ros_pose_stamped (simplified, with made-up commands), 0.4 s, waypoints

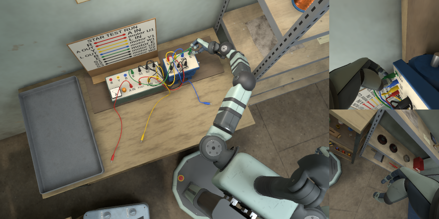R 383 -258 971, -28 -16 -94, 81 49 -33, 17, tips 13 18 104, 13 60 105, 5 36 63, -8 34 56. L 477 565 1002, -67 46 -58, -56 -83 -1, 1, tips 12 -31 104, 13 -50 105, 6 -37 53, -9 -36 47. Base. Camera -114 304 2268, 19 14 -97, 59 -81 0
right_pose: {position: {x: 0.3827, y: -0.2578, z: 0.9712}, orientation: {x: -0.482, y: -0.860, z: 0.143, w: 0.085}}
right_gripper: {position: 0.0173}
right_thumb: {thumb_x: 0.0126, thumb_y: 0.0184, thumb_z: 0.1044}
right_index: {index_x: 0.0126, index_y: 0.0604, index_z: 0.1051}
right_middle: {middle_x: 0.0050, middle_y: 0.0363, middle_z: 0.0628}
right_ring: {ring_x: -0.0083, ring_y: 0.0336, ring_z: 0.0555}
left_pose: {position: {x: 0.4765, y: 0.5655, z: 1.0018}, orientation: {x: -0.851, y: 0.259, z: 0.436, w: 0.137}}
left_gripper: {position: 0.0006}
left_thumb: {thumb_x: 0.0123, thumb_y: -0.0306, thumb_z: 0.1038}
left_index: {index_x: 0.0132, index_y: -0.0501, index_z: 0.1047}
left_middle: {middle_x: 0.0059, middle_y: -0.0375, middle_z: 0.0533}
left_ring: {ring_x: -0.0087, ring_y: -0.0359, ring_z: 0.0473}
base: {forward: 0.0000, left: 0.0000, turn_left: 0.000}

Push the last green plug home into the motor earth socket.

right_pose: {position: {x: 0.3829, y: -0.2567, z: 0.9715}, orientation: {x: -0.483, y: -0.859, z: 0.145, w: 0.082}}
right_gripper: {position: 0.0175}
right_thumb: {thumb_x: 0.0127, thumb_y: 0.0183, thumb_z: 0.1044}
right_index: {index_x: 0.0125, index_y: 0.0604, index_z: 0.1051}
right_middle: {middle_x: 0.0057, middle_y: 0.0363, middle_z: 0.0632}
right_ring: {ring_x: -0.0083, ring_y: 0.0334, ring_z: 0.0556}
left_pose: {position: {x: 0.4733, y: 0.5647, z: 0.9990}, orientation: {x: -0.851, y: 0.260, z: 0.435, w: 0.136}}
left_gripper: {position: 0.0002}
left_thumb: {thumb_x: 0.0149, thumb_y: -0.0473, thumb_z: 0.0971}
left_index: {index_x: 0.0163, index_y: -0.0339, index_z: 0.0978}
left_middle: {middle_x: 0.0058, middle_y: -0.0375, middle_z: 0.0533}
left_ring: {ring_x: -0.0087, ring_y: -0.0350, ring_z: 0.0479}
base: {forward: 0.0001, left: -0.0001, turn_left: 0.000}
